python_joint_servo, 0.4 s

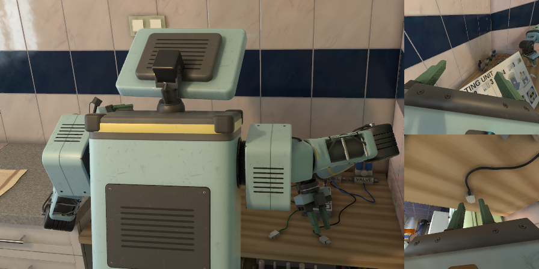R joints 105 60 -121 109 -97 88 13, 322 -400 44, -38 -31 -87, 63 -78 0, 31. L joints 37 28 13 115 -89 71 -59, 506 252 346, 56 -83 -7, -77 -49 -40, 110. Torso joints 474. Base. Camera -1038 -292 956, 90 18 -39, 17 -98 -6
right.servo_j([1.826, 1.048, -2.117, 1.911, -1.691, 1.532, 0.219])
right.gripper.move(0.031)
left.servo_j([0.654, 0.481, 0.231, 2.004, -1.552, 1.235, -1.033])
left.gripper.move(0.110)
torso.move(0.474)
base.move(0.000, 0.000, 0.000)

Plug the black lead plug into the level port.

right.servo_j([1.771, 1.038, -2.129, 1.880, -1.729, 1.481, 0.219])
